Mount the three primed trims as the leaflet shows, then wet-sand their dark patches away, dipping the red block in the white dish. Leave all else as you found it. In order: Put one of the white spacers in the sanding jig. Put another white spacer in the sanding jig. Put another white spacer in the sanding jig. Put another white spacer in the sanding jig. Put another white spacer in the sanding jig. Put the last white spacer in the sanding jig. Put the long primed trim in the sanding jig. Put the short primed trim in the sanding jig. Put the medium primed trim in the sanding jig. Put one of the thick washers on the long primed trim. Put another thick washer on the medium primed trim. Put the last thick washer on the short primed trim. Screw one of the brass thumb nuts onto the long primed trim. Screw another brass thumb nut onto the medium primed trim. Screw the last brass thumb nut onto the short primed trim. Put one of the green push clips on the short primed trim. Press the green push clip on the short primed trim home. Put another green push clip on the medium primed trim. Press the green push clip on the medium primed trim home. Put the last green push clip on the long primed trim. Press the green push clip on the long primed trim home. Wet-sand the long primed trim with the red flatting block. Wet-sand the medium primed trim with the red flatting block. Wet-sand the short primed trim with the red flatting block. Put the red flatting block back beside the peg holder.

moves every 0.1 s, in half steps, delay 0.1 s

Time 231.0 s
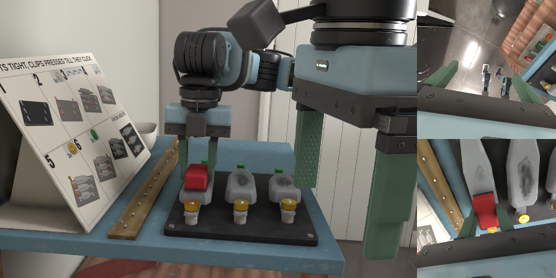C515 R496558411499600499600501492037e532517482 L526533318500600500484500599110e575498264

R506504576
R498504494e499498498
R493504425e470490438
R491504397e464496418
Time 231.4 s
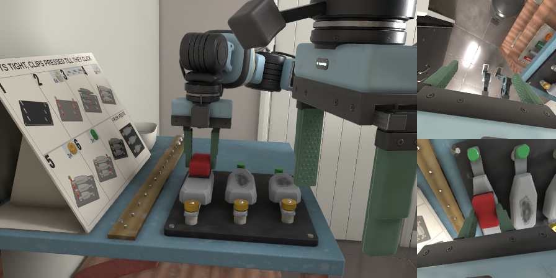C515 R496558418499600499600501492037e532517483 L526532319500600500484500599110e575498264

R495504428e478496442
R502504511
R506504580
R508504608
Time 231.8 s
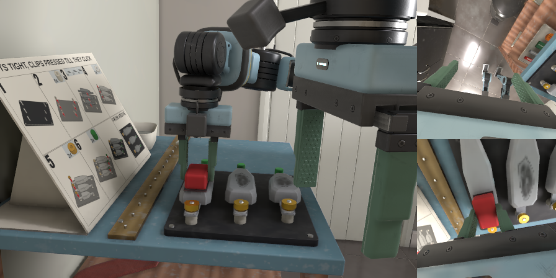C515 R496558411499600499600501492037e532517482 L526532318500600500484500599110e575498264

R507498589
R501484548
R487466506
R462460475
